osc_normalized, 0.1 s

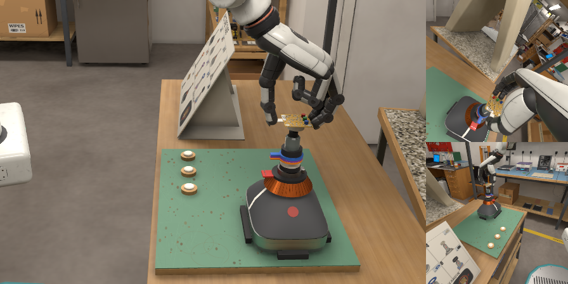R 672 -358 279, -1 1 -100, 95 -30 -1, 62, tips 21 24 177, 34 107 178, 8 107 178, -14 59 84, -30 58 76. Base. Camera 173 -1197 720, 33 82 -46, 93 -35 3

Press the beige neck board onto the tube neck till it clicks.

[-0.002, 0.016, -0.016, 0.000, 0.000, 0.000, 0.32, 0.000, 0.000, 0.000, 0.000, 0.000, 0.000, 0.000, 0.000, 0.000, 0.000, 0.000, 0.000, 0.000, 0.000, 0.000, 0.000, 0.000, 0.000]
